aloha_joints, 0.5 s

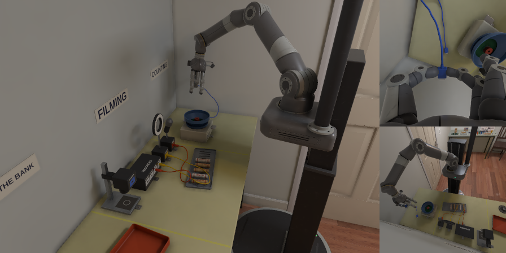R joints 40 48 19 75 -23 66 -165, 676 -277 234, 12 13 -98, -54 84 4, 14, tips 0 -21 157, 30 94 176, 0 17 160, -30 95 176. Torso joints 853. Base. Camera -38 1149 834, 41 -77 -49, -89 -46 -1
[0.693, 0.836, 0.333, 1.310, -0.406, 1.149, -2.874, 0.09, 0.000, -0.021, 0.157, 0.030, 0.094, 0.176, 0.000, 0.017, 0.160, -0.030, 0.095, 0.176, 0.853, 0.000, 0.000, 0.000]

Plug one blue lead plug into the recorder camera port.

[0.695, 0.832, 0.334, 1.315, -0.405, 1.146, -2.874, 0.00, 0.000, -0.003, 0.148, 0.030, 0.095, 0.176, 0.000, -0.012, 0.142, -0.030, 0.095, 0.176, 0.853, -0.033, 0.000, 0.010]
